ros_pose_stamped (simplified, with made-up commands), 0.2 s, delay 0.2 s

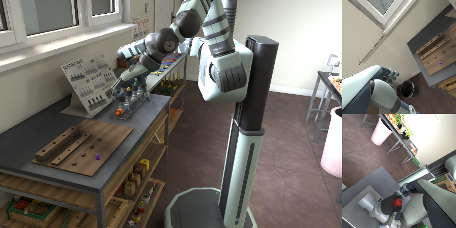R 418 -493 110, -1 -1 -100, -92 39 0, 24, tips 5 21 103, 21 59 105, 5 57 105, -8 36 46. L 407 352 345, 0 0 -100, -100 0 0, 81, tips 13 10 103, 18 -89 104, 3 -89 105, -11 -90 102. Base. Camera 349 1122 662, -7 -90 -43, -100 6 5
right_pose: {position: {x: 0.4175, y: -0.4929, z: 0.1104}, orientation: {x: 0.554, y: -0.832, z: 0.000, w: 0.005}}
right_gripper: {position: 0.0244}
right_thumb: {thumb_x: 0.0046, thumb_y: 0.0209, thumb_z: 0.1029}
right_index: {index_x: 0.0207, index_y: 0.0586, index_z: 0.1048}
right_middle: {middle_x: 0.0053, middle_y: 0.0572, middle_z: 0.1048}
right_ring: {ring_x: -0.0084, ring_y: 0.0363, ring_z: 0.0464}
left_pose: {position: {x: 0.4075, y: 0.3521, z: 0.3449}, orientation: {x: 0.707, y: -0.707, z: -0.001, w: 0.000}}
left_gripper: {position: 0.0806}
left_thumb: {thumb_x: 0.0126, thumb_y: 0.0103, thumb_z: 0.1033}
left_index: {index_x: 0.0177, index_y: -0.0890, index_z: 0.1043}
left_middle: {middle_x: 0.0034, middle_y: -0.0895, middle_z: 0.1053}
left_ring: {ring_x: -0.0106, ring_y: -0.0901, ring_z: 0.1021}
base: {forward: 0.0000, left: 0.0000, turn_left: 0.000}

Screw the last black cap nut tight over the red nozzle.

right_pose: {position: {x: 0.4182, y: -0.4941, z: 0.1119}, orientation: {x: 0.473, y: -0.881, z: 0.001, w: 0.003}}
right_gripper: {position: 0.0074}
right_thumb: {thumb_x: 0.0234, thumb_y: 0.0410, thumb_z: 0.0969}
right_index: {index_x: 0.0176, index_y: 0.0466, index_z: 0.1018}
right_middle: {middle_x: 0.0042, middle_y: 0.0481, middle_z: 0.1011}
right_ring: {ring_x: -0.0084, ring_y: 0.0363, ring_z: 0.0463}
left_pose: {position: {x: 0.4076, y: 0.3528, z: 0.3440}, orientation: {x: 0.707, y: -0.707, z: -0.001, w: 0.000}}
base: {forward: 0.0000, left: 0.0002, turn_left: 0.000}
